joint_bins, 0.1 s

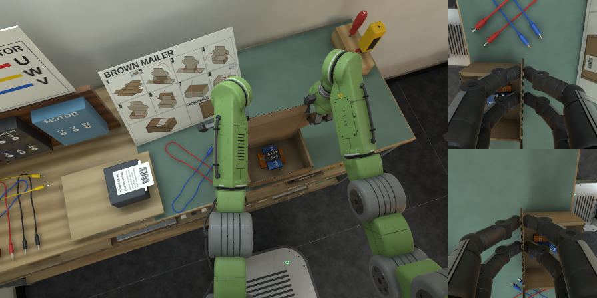R joints 2 12 70 28 122 146 -61, 583 -213 172, -2 0 -100, -100 -2 2, 0, tips 18 -7 147, 18 7 147, -18 8 147, -18 -7 147. L joints -16 17 69 21 127 139 -37, 580 56 171, -2 0 -100, 100 1 -2, 0, tips 18 7 147, 18 -7 147, -18 -7 146, -18 7 146. Torso joints 767. Base. Camera 259 161 1092, 30 -8 -95, -26 -97 0

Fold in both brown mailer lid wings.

128 126 129 129 127 130 132 0 128 129 127 128 127 127 128 127 128 128 129 127 128 125 129 132 128 128 135 0 128 128 128 128 128 128 128 128 128 128 128 128 128 128 128 128
